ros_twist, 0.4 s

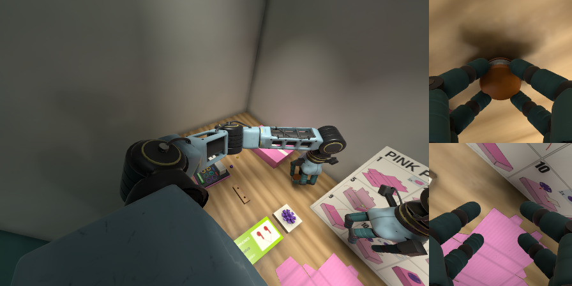R 478 -56 116, 0 0 -100, 65 -76 0, 36, tips 19 -26 131, 19 26 131, -19 26 131, -19 -26 131. L 553 161 34, 0 0 -100, -51 -86 0, 18, tips 19 16 130, 19 -18 131, -19 -17 130, -19 18 130. Base. Head 60 46. Camera 95 70 564, 35 60 -72, 86 -51 0

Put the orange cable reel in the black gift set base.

right_twist: {linear: {x: 0.000, y: 0.000, z: 0.000}, angular: {x: 0.00, y: 0.00, z: 0.00}}
right_gripper: {position: 0.036}
right_thumb: {thumb_x: 0.000, thumb_y: 0.000, thumb_z: 0.000}
right_index: {index_x: 0.000, index_y: 0.000, index_z: 0.000}
right_middle: {middle_x: 0.000, middle_y: 0.000, middle_z: 0.000}
right_ring: {ring_x: 0.000, ring_y: 0.000, ring_z: 0.000}
left_twist: {linear: {x: -0.127, y: 0.113, z: 0.128}, angular: {x: 0.01, y: 0.01, z: 0.21}}
left_gripper: {position: 0.003}
left_thumb: {thumb_x: 0.000, thumb_y: 0.000, thumb_z: 0.000}
left_index: {index_x: 0.000, index_y: 0.000, index_z: 0.000}
left_middle: {middle_x: 0.000, middle_y: 0.000, middle_z: 0.000}
left_ring: {ring_x: 0.000, ring_y: 0.000, ring_z: 0.000}
cmd_vel: {linear: {x: 0.000, y: 0.000}, angular: {z: 0.000}}
head: {pan: 0.00, tilt: 0.00}
